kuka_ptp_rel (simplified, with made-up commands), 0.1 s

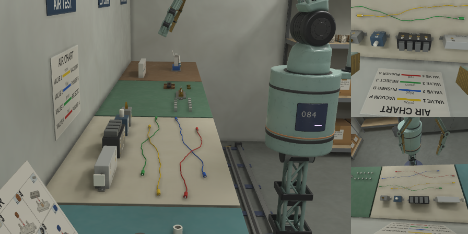R joints 81 9 134 -31 15 -135, 81 -598 1344, -7 -41 -91, 99 -13 -2, 176. Torso joints 342. Base. Camera 1775 -593 1484, -96 2 -27, 2 100 2

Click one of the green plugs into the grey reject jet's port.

PTP_REL {A1 0.08, A2 0.29, A3 0.08, A4 -0.15, A5 -0.57, A6 1.96}
